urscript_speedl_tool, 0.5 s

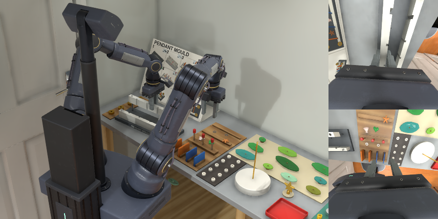R 182 1018 1648, 0 100 0, 84 0 -55, 40. L -53 1149 1921, -1 100 0, -62 -1 -78, 18. Camera 1236, 0 52 85, 100 0 0

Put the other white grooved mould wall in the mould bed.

speedl(in_tool([0.000, 0.000, 0.000, 0.00, 0.00, 0.00]), a=5) # right
rq_move(162) # right
speedl(in_tool([0.000, 0.000, 0.021, 0.00, 0.00, 0.00]), a=5) # left
rq_move(255) # left
